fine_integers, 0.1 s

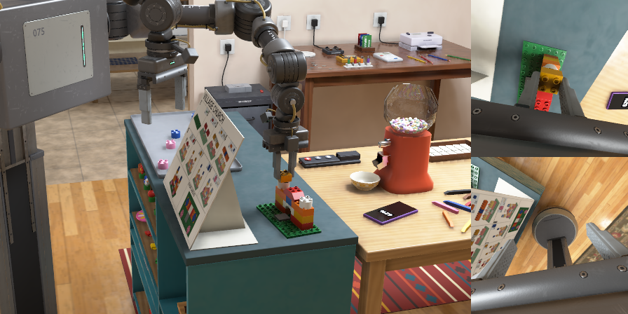R 455 -38 363, 0 0 -100, 0 -100 0, 110. L 553 356 105, 0 0 -100, 61 79 0, 30. Base. Camera 1295 -1184 803, -47 81 -36, 86 51 2
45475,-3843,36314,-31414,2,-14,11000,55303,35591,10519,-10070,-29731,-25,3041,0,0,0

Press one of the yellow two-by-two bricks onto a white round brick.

45565,-3796,36259,-31418,1,-1,11000,55319,35602,9300,-10067,-29711,-10,33,3,1,-4
